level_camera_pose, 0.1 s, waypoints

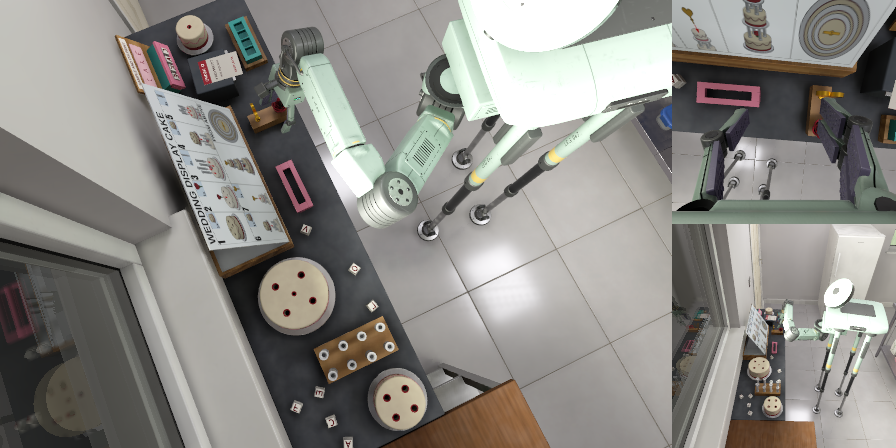R -152 1088 520, -32 93 -16, -50 -2 87, 78. Base. Camera 1287, 0 98 21, 100 0 0
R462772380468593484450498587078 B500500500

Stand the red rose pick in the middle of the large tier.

R461777391455586477452498588064
